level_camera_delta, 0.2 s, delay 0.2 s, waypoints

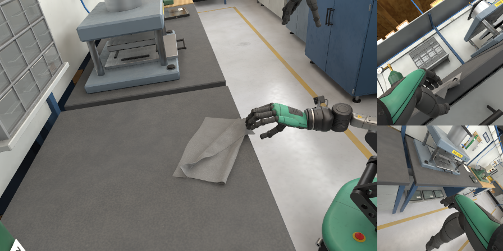R 344 327 1031, 0 100 0, -76 0 65, 96, tips 15 -12 123, 21 106 124, 4 106 125, -13 107 122, -28 104 102. L 132 520 710, -78 62 11, 61 78 -9, 50, tips 15 -14 124, 21 -79 125, 4 -79 125, -13 -80 122, -28 -82 109. Camera 706, -8 56 82, 99 14 0

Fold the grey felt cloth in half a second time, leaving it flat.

R499500500 L472507503500500500495t500496500i500504500m500503500r500504500l500503500
